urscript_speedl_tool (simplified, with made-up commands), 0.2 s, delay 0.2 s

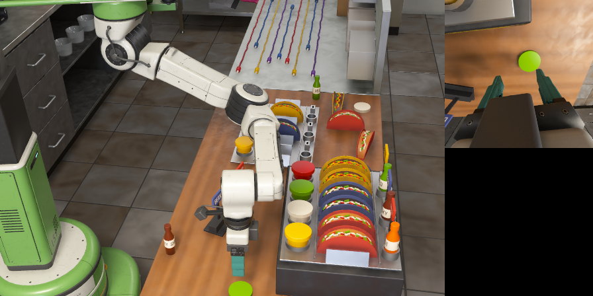R -2 1011 984, -1 100 1, -7 1 -100, 67. Base. Camera 1917, -2 57 82, 100 4 0

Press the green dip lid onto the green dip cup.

speedl(in_tool([-0.001, 0.014, 0.058, 0.00, 0.00, 0.00]), a=5)
rq_move(72)
set_base([0.000, 0.000, 0.00])
